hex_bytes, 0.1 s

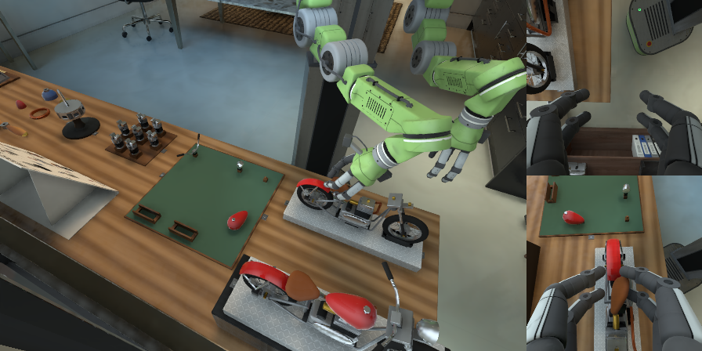R 198 532 448, -47 86 22, 44 1 90, 18, tips 18 -19 144, 18 15 143, -18 21 145, -18 -22 145. L 498 522 508, 0 100 0, 43 0 90, 70, tips 18 43 147, 18 -43 147, -18 -43 146, -18 43 147. Base. Camera 689, 1 75 66, 100 -2 0

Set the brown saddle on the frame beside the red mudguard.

800800800800800800D6D8007DD81280084081580083D8138007C6814800800800800800800727800800800800800800800800800800800800800800800
